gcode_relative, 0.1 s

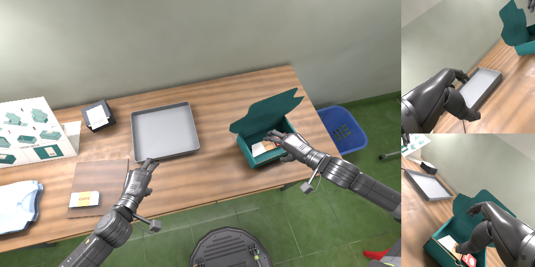R 465 -230 193, 37 17 -91, 83 38 41, 83, tips 15 -2 124, 24 96 126, 6 96 125, -10 40 66, -21 39 59. L 469 228 194, 37 -17 -91, -83 39 -41, 82, tips 15 2 124, 24 -95 125, 6 -95 125, -10 -41 66, -21 -39 60. Base. Camera 252 86 910, 43 -8 -90, -24 -97 -3

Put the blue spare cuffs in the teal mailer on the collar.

T1 G91 G1 X0.1 Y-0.4 Z-0.1 A0.0 B0.0 C0.0 S83.1
T2 G91 G1 X2.2 Y22.9 Z-1.9 A0.0 B0.7 C1.0 S82.4
